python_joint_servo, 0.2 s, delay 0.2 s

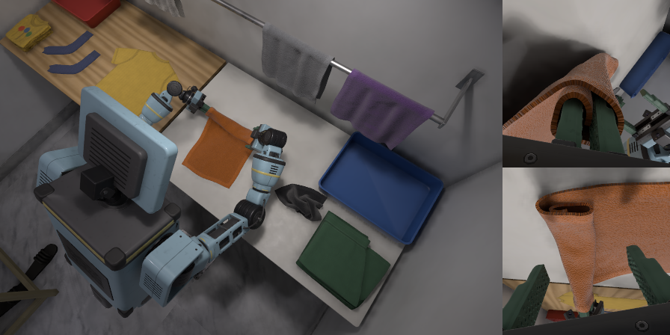R joints 83 12 -25 66 64 -95 -78, 640 -95 104, 4 62 -79, -96 -20 -21, 78. L joints 71 19 -18 68 81 -80 -139, 644 146 73, 19 -83 -52, 38 -43 82, 8. Torso joints 389. Base. Camera 213 -483 1267, 25 25 -94, 61 -79 -5
right.servo_j([1.441, 0.202, -0.444, 1.158, 1.123, -1.656, -1.354])
right.gripper.move(0.078)
left.servo_j([1.233, 0.336, -0.315, 1.193, 1.406, -1.401, -2.425])
left.gripper.move(0.008)
torso.move(0.389)
base.move(0.000, 0.000, 0.000)

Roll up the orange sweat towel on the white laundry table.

right.servo_j([1.505, 0.082, -0.516, 1.016, 1.018, -1.634, -1.144])
right.gripper.move(0.095)
left.gripper.move(0.009)
